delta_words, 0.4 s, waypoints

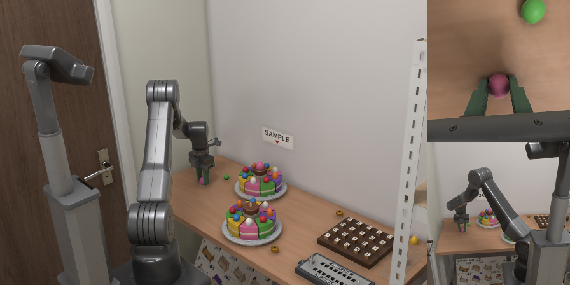R -109 984 1795, 0 100 0, 66 0 -75, 29. Base. Camera 999, -3 41 91, 100 7 0

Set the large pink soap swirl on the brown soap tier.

R right 16 up 41 near 31 cw 2 close 29
